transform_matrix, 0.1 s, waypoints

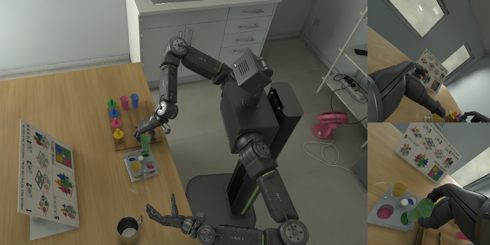R 493 -1 169, 0 0 -100, 100 0 0, 38, tips 13 13 104, 20 65 105, 5 63 105, -9 35 47, -18 35 42. L 450 334 230, 35 -94 0, -94 -35 0, 81, tips 13 10 103, 18 -89 104, 3 -90 105, -11 -90 102, -24 -88 86. Base. Camera 504 797 1260, -14 -62 -77, -99 13 8
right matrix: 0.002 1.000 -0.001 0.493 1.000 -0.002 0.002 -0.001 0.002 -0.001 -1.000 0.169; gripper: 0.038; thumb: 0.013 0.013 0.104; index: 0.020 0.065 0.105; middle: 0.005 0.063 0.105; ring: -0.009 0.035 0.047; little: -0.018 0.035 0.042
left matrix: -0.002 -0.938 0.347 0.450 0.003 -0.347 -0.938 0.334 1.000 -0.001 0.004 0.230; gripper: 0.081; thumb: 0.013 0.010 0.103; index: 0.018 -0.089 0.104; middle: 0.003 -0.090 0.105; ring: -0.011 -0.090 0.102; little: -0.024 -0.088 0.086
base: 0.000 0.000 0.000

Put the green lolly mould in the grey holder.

right matrix: 0.000 1.000 0.002 0.493 1.000 0.000 -0.005 -0.002 -0.005 0.002 -1.000 0.151; gripper: 0.024; thumb: 0.014 0.026 0.102; index: 0.020 0.057 0.105; middle: 0.006 0.057 0.103; little: -0.018 0.034 0.043
left matrix: -0.011 -0.938 0.347 0.450 -0.005 -0.347 -0.938 0.335 1.000 -0.012 -0.001 0.230
base: 0.000 0.001 -0.001
